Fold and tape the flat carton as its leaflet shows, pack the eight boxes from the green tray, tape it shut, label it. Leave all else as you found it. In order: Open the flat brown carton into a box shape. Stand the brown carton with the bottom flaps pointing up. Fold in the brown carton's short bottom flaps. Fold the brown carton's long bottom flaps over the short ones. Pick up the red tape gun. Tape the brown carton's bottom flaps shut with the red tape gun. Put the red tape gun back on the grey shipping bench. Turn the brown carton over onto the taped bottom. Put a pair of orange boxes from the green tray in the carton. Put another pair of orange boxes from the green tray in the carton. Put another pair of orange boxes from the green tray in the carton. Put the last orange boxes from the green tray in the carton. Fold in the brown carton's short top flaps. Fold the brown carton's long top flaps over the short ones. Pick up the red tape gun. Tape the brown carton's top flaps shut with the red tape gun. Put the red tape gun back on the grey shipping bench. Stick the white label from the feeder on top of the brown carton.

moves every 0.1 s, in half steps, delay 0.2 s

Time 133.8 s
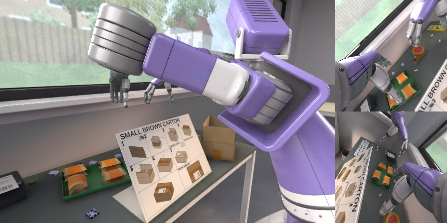C512 R493537464500600500408500460096t515488623i521606624m504606625r488607622e581492508 L458533429500600500542500409096t515512623i521396625m504394625r487393622e481491333

B525537489
B524536490
B523534490
B522532490
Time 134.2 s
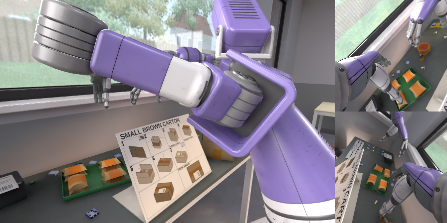C512 R478537460500600500407500463096t515488623i521606624m504606625r488607622e568492501 L442533425500600500539500408096t515512623i521396625m504394625r487393622e462491329

B521531490
B520530491
B518527492
B517525493
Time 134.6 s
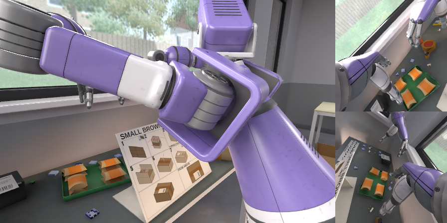C512 R466537457500600500406500466096t515488623i521606624m504606625r488607622e557492495 L429533423500600500536500407096t515512623i521396625m504394625r487393622e446491326

B515523493
B514521493
B512518494
B511516495
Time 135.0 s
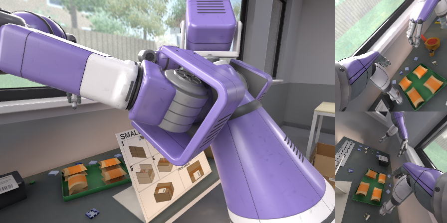C512 R457537454500600500405500468096t515488623i521606624m504606625r488607622e548492490 L419533421500600500534500406096t515512623i521396625m504394625r487393622e434491324

B509514496
B508512497
B506509498
B504506498
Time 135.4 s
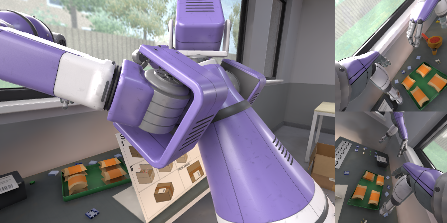C512 R451537453500600500405500469096t515488623i521606624m504606625r488607622e543492488 L412533420500600500533500406096t515512623i521396625m504394625r487393622e427491323

B502503498
hold
hold
hold
